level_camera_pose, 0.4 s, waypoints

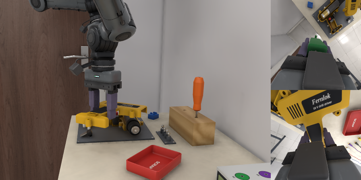R -88 206 699, 0 100 0, 85 0 -53, 50. L -118 57 1047, 25 95 -22, -64 -1 -77, 46. Base. Camera 297, 0 19 98, 100 -2 0
R478551425500600500585500447050 L471514512525595478436499423046 B500500500

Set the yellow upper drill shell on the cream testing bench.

R480553401500600500600500494040 L471514512525594478436499423037
